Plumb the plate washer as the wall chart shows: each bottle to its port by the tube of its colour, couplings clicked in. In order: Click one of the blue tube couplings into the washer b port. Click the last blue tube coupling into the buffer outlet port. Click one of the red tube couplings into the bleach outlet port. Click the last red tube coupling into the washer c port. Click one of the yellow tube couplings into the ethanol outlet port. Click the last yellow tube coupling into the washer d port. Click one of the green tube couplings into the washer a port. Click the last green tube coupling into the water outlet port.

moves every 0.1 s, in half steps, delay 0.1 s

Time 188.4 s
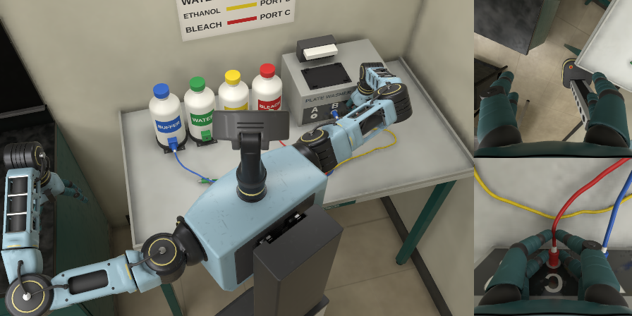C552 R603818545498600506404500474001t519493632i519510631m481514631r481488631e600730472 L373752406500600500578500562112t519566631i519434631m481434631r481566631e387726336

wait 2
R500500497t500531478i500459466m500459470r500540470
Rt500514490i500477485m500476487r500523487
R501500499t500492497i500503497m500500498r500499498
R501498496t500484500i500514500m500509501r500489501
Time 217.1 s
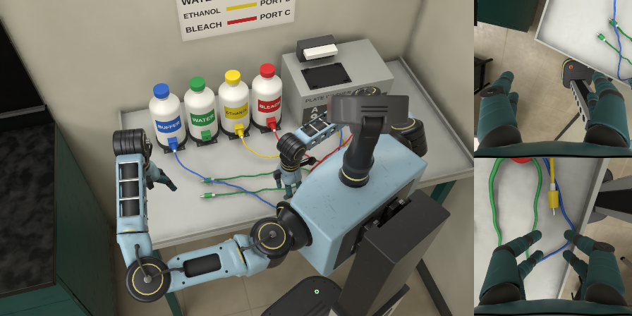C552 R530817460500600500540500408032t518476631i519524631m481524631r481476631e594762502 L432753414500600500578500562112t519566631i519434631m481434631r481566631e446726344

R500562500
R503554500
R506536500
R513522501
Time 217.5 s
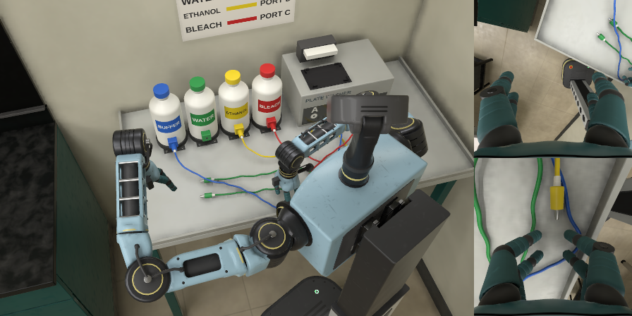C552 R530826460500600500541500409032t518476631i519524631m481524631r481476631e594765501 L432753414500600500578500562112t519566631i519434631m481434631r481566631e446726344

R524508504
R537502505
R548500511
R552500515
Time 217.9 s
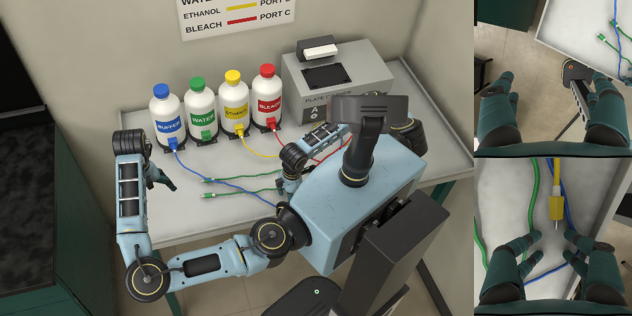C552 R535828461500600500541500409032t518476631i519524631m481524631r481476631e599765501 L432753414500600500578500562112t519566631i519434631m481434631r481566631e446726344

R557500519
R557500522
R558500524
R555500524
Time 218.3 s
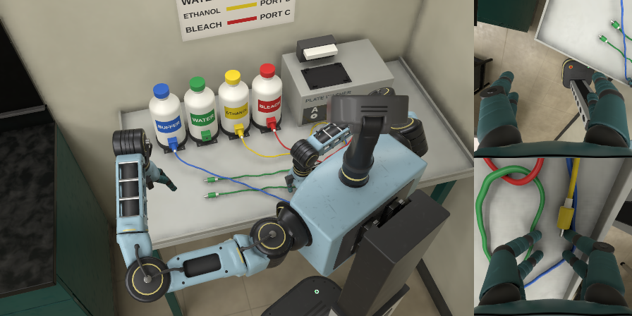C552 R543828464499600500541501409031t518476631i519523631m481523631r481476631e609762502 L432753414500600500578500562112t519566631i519434631m481434631r481566631e446726344

R550502521
R541500518
R530500513
R517500508m500502501
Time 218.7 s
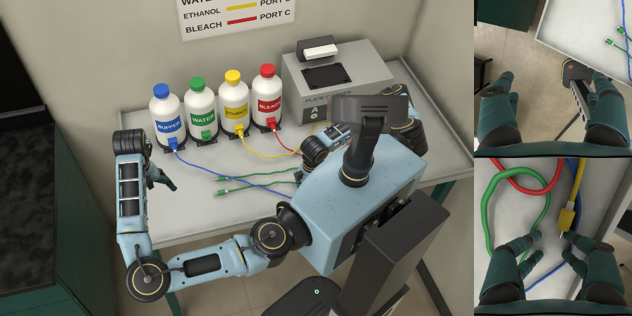C552 R550828467500600500541500409031t518476631i519523631m481522631r481476631e616760502 L432753414500600500578500562112t519566631i519434631m481434631r481566631e446726344

Rm500503501
R504500501t501501500
Ri500500501
Rm500503501
